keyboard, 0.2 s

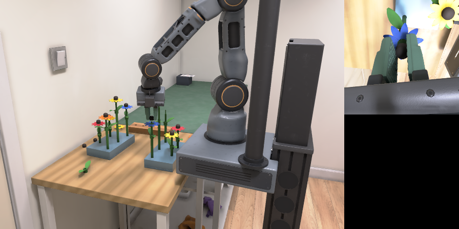R -71 337 1016, 1 98 20, 100 0 -5, 16. Base. Camera 544, 0 31 95, 100 -1 0

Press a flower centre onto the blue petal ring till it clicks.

> f5 x16
